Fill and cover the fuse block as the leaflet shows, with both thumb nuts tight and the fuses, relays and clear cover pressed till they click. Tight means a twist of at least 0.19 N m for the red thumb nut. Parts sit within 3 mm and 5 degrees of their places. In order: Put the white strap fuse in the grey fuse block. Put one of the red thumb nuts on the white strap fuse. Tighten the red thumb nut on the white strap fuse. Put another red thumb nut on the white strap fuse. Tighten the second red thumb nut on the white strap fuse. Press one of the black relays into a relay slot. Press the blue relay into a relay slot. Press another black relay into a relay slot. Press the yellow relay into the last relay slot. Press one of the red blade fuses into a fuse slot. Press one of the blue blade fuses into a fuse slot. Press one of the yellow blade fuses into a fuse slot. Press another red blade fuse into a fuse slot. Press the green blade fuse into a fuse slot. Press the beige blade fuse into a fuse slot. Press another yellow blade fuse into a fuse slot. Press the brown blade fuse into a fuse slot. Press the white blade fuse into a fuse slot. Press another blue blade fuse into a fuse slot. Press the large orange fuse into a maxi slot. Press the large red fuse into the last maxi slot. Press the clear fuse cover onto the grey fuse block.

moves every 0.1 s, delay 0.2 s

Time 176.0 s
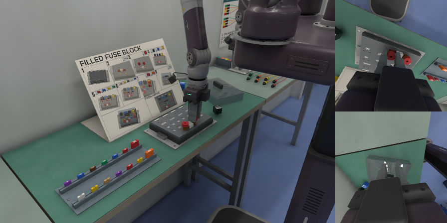C530 R582608545500600500573500431026e584481539 L524624453500600500439500421023e517499466

Le498500505
Le498501505
hold
hold
L500499499500500500500
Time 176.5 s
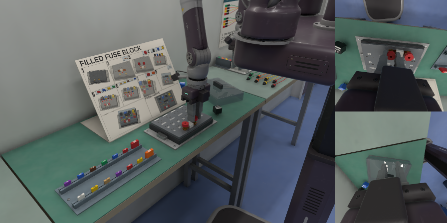C530 R582608545500600500573500431026e584481539 L524624453500600500426500433023e517499467

hold
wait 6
L500499499500500500514
hold
hold
L501500498500486500500
